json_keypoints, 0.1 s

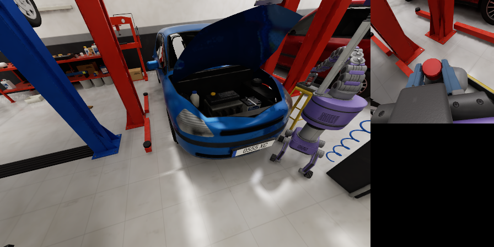R 824 221 878, 86 22 -46, 25 -97 0, 37. Base. Camera -1652 365 1586, 54 53 -65, 65 -75 -8
{"arm": {"points": [720.3, 195.2, 933.4, 816.6, 249.0, 878.3, 830.6, 193.9, 878.2]}, "base": [0.0, 0.0, 0.000]}

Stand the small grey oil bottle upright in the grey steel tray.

{"arm": {"points": [719.6, 194.3, 935.2, 820.8, 230.2, 880.7, 825.8, 210.4, 880.8]}, "base": [-0.1, 0.0, 0.000]}
